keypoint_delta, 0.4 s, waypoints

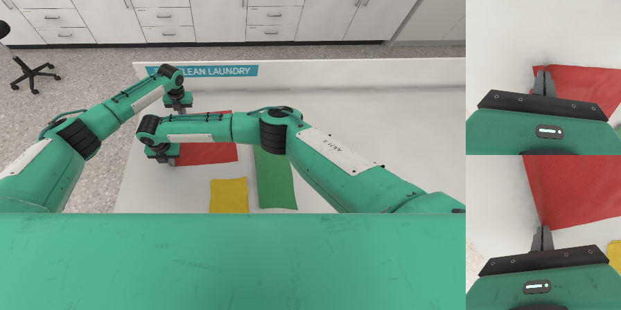R -239 672 350, 1 100 0, 100 -1 2, 2. L -222 673 588, -1 100 0, 100 1 2, 3. Base. Head 0 60. Camera 1492, 0 87 49, 100 0 0

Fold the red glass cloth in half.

R500500501482500498518500498 L501503500503501500494500500 B500500500 E500499
